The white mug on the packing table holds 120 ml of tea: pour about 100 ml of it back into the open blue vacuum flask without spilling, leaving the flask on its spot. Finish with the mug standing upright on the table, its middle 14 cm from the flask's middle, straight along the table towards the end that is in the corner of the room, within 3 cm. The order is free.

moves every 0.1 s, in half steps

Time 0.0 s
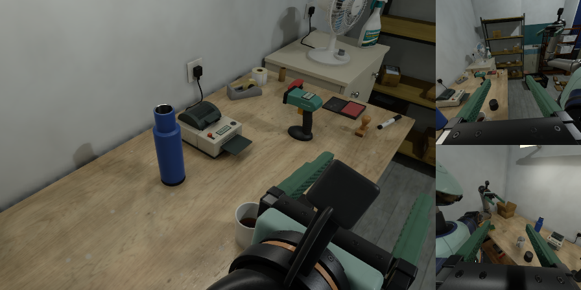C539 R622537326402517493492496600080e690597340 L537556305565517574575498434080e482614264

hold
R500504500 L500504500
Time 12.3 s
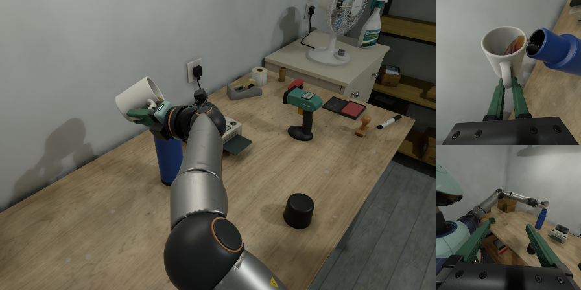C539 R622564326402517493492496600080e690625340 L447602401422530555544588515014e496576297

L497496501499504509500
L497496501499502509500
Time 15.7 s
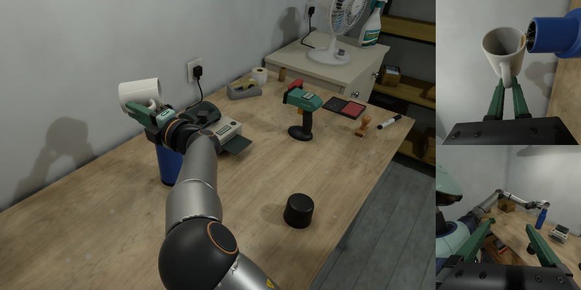C539 R622564326402517493492496600080e690625340 L445598403423504563509600504014e495577296

hold
hold
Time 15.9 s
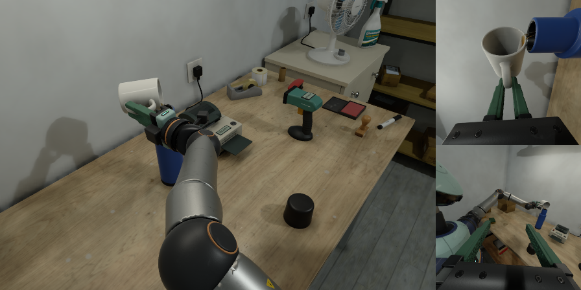C539 R622564326402517493492496600080e690625340 L445598403423504563509600504014e495577296

L501500498504498490500
L500504496505494480500
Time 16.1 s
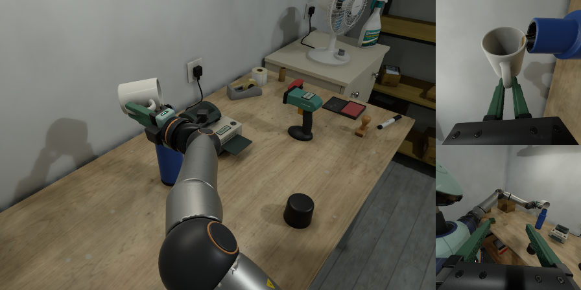C539 R622564326402517493492496600080e690625340 L445598403422508562514599505014e495577296

L500506493506490471500
L498508492506490466500
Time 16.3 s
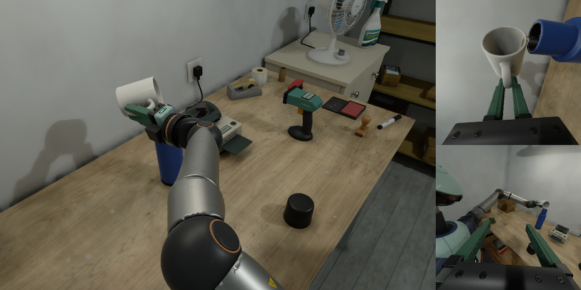C539 R622564326402517493492496600080e690625340 L445600402421516559526596508014e495576296

L498510492508490467500
L496510491511490467500
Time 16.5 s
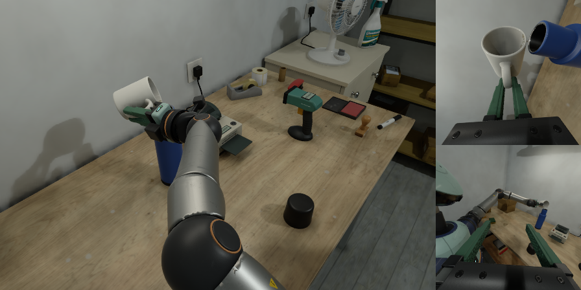C539 R622564326402517493492496600080e690625340 L444601401422525557537592511014e496576296

L492512490511492467500
L488512488510492469500
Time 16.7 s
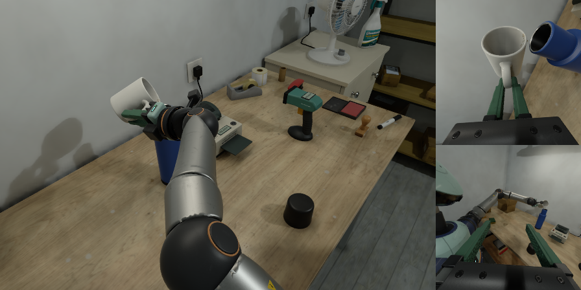C539 R622564326402517493492496600080e690625340 L443603400424533556548586516014e495576296

L488514485510490469500
L489516484510488469500e489512495
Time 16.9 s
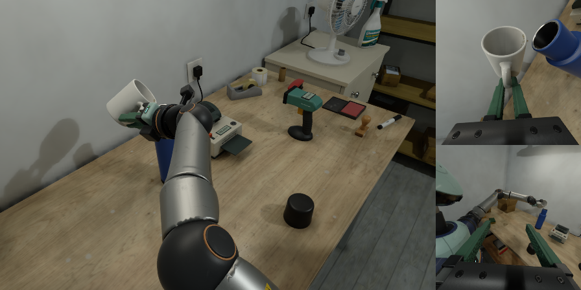C539 R622564326402517493492496600080e690625340 L442605398426540553558579521014e494577295

L493518481512486470500
L494520480513484471500
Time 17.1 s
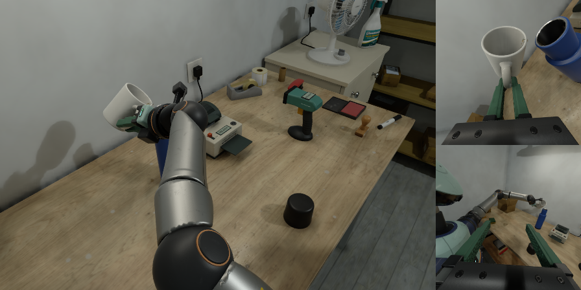C539 R622564326402517493492496600080e690625340 L441607396428547551565571527014e493578295

L498518480514482473500
L499520478513480475500
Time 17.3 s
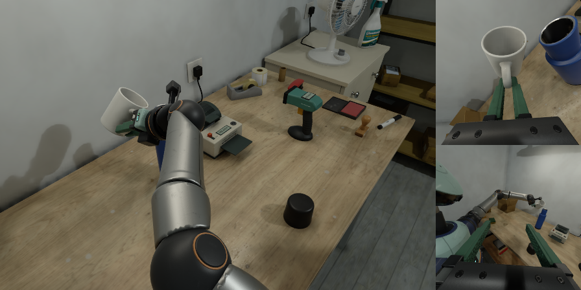C539 R622564326402517493492496600080e690625340 L441609394429552548570562535014e493579294

L501522479513480475500
L503524480515478476500
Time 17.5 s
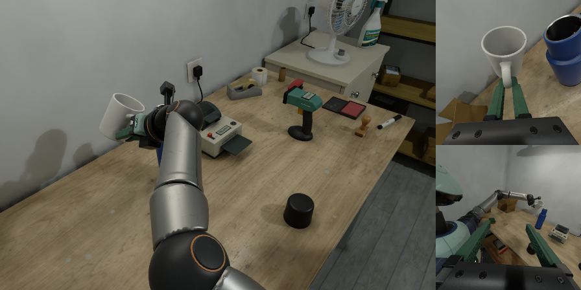C539 R622564326402517493492496600080e690625340 L441612391431557545572554543014e492579294

L506524483516478477500
L508528484516478477500
